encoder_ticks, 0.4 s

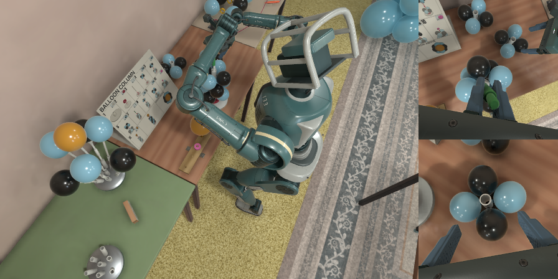R joints 52 69 -50 95 -89 70 -29, 507 -352 110, 31 35 -88, 75 -66 0, 91. L joints 110 2 -76 90 -91 91 57, 419 -117 343, 35 -22 -91, -54 -84 0, 14. Torso joints 317. Base. Camera 54 639 1144, 21 -41 -89, -89 -46 0
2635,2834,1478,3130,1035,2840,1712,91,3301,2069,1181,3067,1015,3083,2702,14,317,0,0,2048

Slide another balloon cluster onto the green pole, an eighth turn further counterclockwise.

2635,2835,1478,3130,1035,2840,1712,91,3303,2061,1181,3064,1012,3080,2713,0,317,0,0,2048
